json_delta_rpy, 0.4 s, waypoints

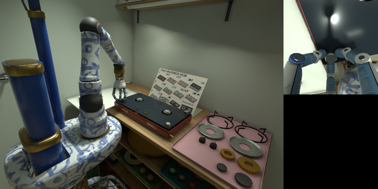R 360 168 87, 1 0 -100, -70 -72 -1, 23, tips 0 -19 146, 18 8 146, -17 10 146. Base. Camera -230 -605 527, 67 63 -38, 70 -72 4

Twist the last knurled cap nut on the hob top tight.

{"arm": {"position": {"x": 0.0, "y": 0.2, "z": 0.7}, "rotation": {"roll": 0.0, "pitch": 0.0, "yaw": 0.2}, "grip": 0.22, "thumb": {"thumb_x": 0.0, "thumb_y": -4.4, "thumb_z": -0.2}, "index": {"index_x": 2.5, "index_y": 2.3, "index_z": -1.1}, "middle": {"middle_x": -3.3, "middle_y": 2.1, "middle_z": -0.3}}, "base": {"forward": 0.0, "left": -0.2, "turn_left": 0.0}}
